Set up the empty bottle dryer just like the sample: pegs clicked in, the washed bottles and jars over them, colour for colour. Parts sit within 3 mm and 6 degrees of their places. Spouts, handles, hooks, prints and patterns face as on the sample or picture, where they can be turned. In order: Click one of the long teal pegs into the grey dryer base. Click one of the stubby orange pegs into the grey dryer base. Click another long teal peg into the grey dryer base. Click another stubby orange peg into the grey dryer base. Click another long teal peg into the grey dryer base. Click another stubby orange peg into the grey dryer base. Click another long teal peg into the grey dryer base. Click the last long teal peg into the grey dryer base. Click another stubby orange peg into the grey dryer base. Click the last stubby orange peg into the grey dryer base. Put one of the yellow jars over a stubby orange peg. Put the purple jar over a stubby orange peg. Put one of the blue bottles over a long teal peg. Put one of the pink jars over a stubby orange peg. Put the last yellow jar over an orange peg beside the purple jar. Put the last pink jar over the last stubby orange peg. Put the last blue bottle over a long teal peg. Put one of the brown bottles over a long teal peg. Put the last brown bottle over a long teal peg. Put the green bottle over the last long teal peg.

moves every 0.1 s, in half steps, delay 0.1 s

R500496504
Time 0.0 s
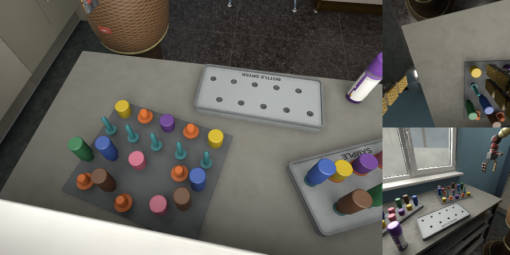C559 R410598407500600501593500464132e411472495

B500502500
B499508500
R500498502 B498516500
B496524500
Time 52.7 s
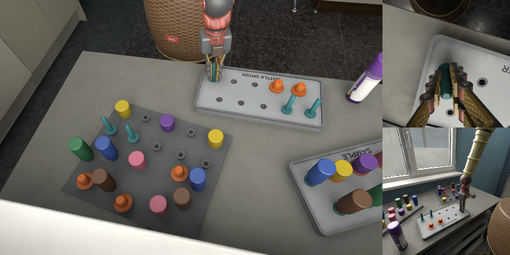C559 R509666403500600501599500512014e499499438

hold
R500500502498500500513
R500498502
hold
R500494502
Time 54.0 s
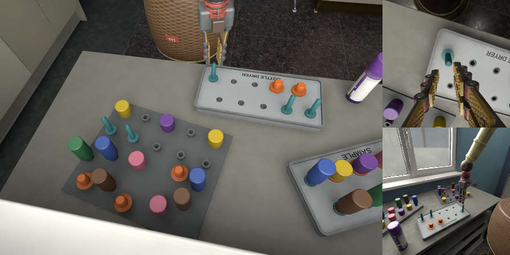C559 R507640396500600500599500515027e494484454

R468478397500490500500
R466488395500488502500
R466492397498488502500
R466492399498490502500
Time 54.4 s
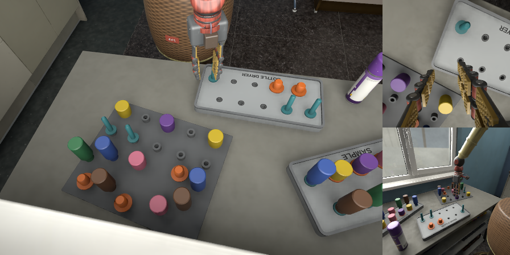C559 R500638374500600501597500523043e491489443

R466494399498490500500
R466494399498490500500
R466494397498488500500
R466494397498488502500
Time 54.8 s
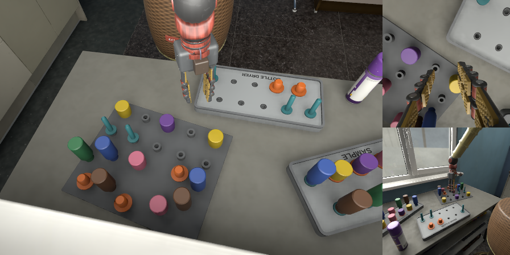C559 R493637353500600501595499530043e488496430

R468494397498490502500
R468494399498490502500
R466496397498490500500
R468502401498490500500
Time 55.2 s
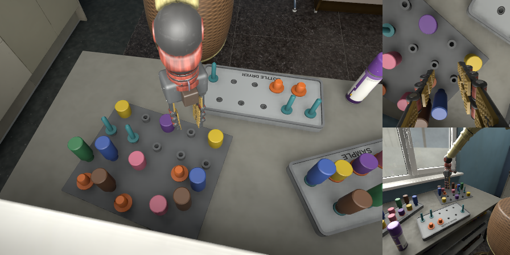C559 R486637331500600501593500537043e485506417

R469510410498490500500
R475514424496492502500
R482518449496494502500
R491518473
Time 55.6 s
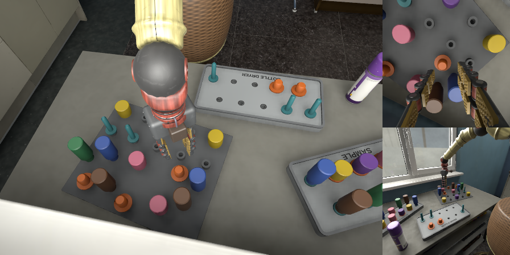C559 R481640314500600501591500542043e483517407

R495510491
R498500498498500500500
hold
R500498504
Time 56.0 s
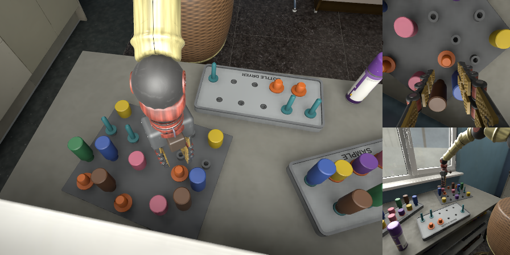C559 R480642313500600500590500543043e482519405

hold
hold
hold
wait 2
R497524506
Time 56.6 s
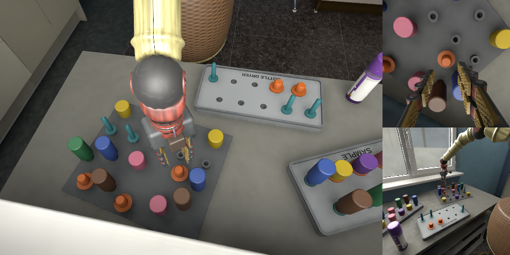C559 R480642313500600500590500543043e482519406

R497552506
R497578506
R498578500
R500572504
